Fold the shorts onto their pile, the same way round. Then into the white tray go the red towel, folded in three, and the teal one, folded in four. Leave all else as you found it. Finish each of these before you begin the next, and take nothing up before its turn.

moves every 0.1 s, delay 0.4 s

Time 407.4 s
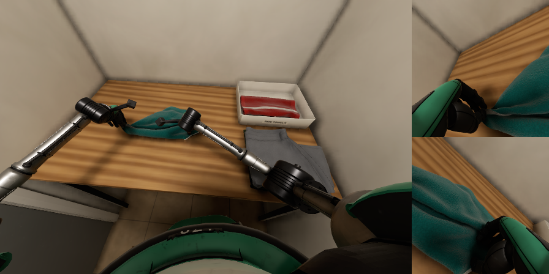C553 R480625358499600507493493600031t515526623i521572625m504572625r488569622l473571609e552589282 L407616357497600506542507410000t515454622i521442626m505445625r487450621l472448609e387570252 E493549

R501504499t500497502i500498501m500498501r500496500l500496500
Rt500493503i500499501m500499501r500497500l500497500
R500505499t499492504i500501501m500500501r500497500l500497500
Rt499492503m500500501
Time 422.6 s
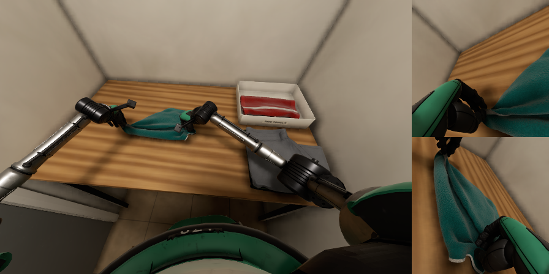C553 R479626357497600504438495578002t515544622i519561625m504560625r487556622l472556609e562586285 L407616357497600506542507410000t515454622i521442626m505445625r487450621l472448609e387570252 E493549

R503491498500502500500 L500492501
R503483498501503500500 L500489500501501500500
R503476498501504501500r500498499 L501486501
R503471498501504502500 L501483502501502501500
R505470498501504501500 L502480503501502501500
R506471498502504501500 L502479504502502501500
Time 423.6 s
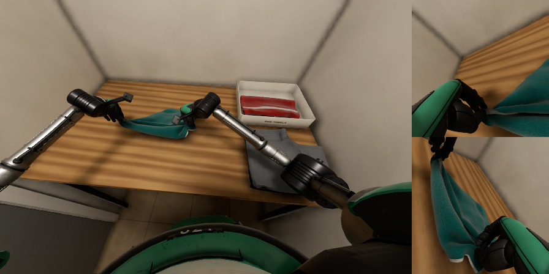C553 R481613356495600506444492582002t514544622i519561625m504560625r487555622l472555609e564585285 L407607358496600508540509409000t515454622i521442626m505445625r487450621l472448609e386568252 E493549

R511473502503505502500 L510475513504503501500
R511473502504505502500 L511475515504504501500
R512473503504505502500 L512474516504504502500
R513473504504505502500 L513474516504504502500
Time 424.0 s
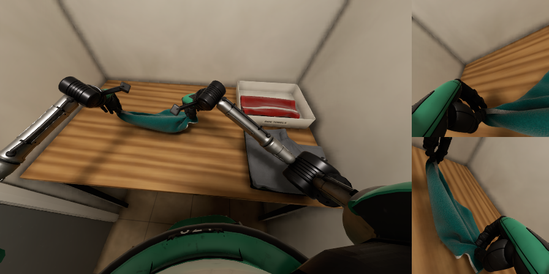C553 R483600356493599511450487586002t514544622i519561625m504560626r487555622l472555609e566584286 L409598361495599512537513408000t515454622i521442626m505445625r487450621l472448609e386566255 E493549

R513473504504505502500 L514474517505504501500
R513474504504505501500 L514475517505503501500
R513475504504505501500e506493505 L513476516505503501500e507492515
R512476504504505502500e506493505 L512476515505503501500
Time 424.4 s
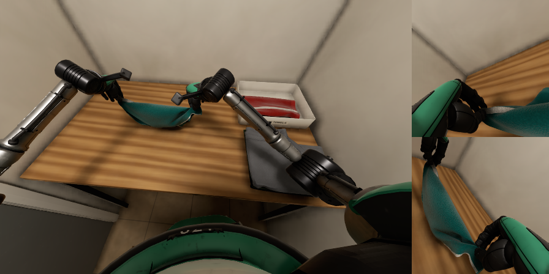C553 R488589357491598517457481588002t514544622i519561625m504561626r487555622l472555609e568583287 L414587367494598518531519407000t515454622i521441626m505445625r487450621l472448609e389565261 E493549

R511476504504505502500 L512476514504504501500
R511476505504504501500 L513476514504504501500
R512476506504504501500 L512476514505503501500
R512476507504505501500 L512477514505503501500
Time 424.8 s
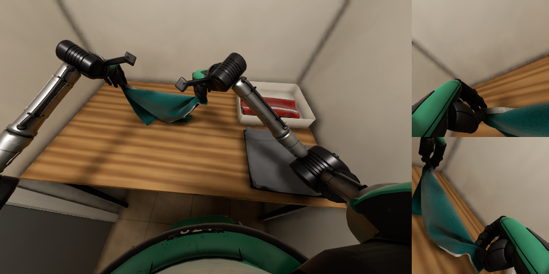C553 R494577359490597523465475590002t514544622i519561625m504561626r487555622l472555609e570580288 L420576375493597525526526407000t515454622i521441626m505445625r487450621l472448609e392563267 E493549

R512476507504505501500 L513477514504504501500
R511477508504504501500 L513477515504504501500
R512477509504504501500 L513477515504503501500
R512478510504504501500 L513477514505503501500
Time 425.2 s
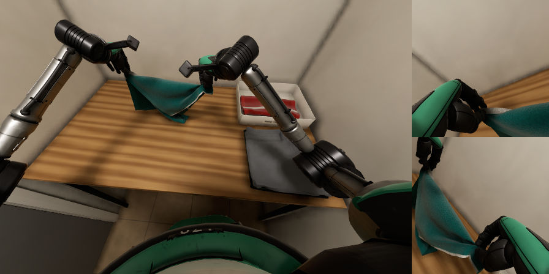C554 R499567361490595530471468590002t514544622i519561625m504561626r487555622l472555609e572578290 L425566381493595532521532408000t515454622i521441626m505445625r487450621l472448609e396560273 E493549

R512478510504504501500 L514477514505504501500
R512478510504505501500 L514478515504504500500
R512479510504504501500 L513479514504503500500
R510482509504503501500 L512481512504503500500
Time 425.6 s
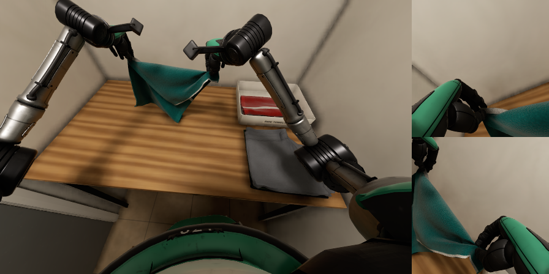C553 R504557365490593536478463590002t513544621i519561625m504561626r487555622l472555609e572574293 L430556388494593537516538409000t515454622i521441626m505445625r487450621l472448609e400557280 E493549

R508486508503503500500 L510485510504503501500
R506490506502503500500 L507488507
R503493503 L504494504501501500500
R501496501501500500500 L501497502
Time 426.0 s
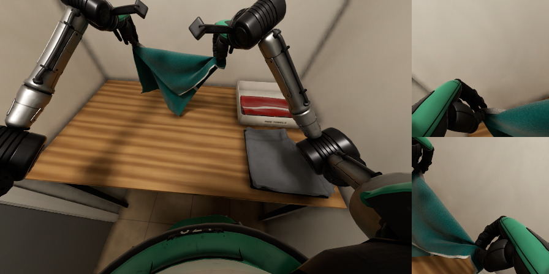C554 R509547370491590542484457589002t513544621i519561625m504561626r487555622l472555609e572571296 L436546395495590543511543411000t515454622i521441626m505445625r487450621l472448609e405553285 E493549

R500499500501500500500 L500499500
hold
hold
hold
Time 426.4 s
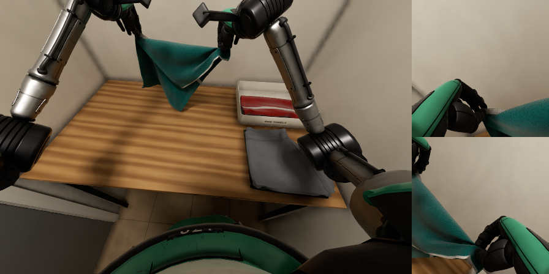C554 R512543373493589545487454588002t513545621i519561625m504561626r487555622l472555609e572569297 L440542398496589546508547412000t515454622i521441626m505445625r487450621l472448609e408550288 E493549

hold
hold
hold
hold
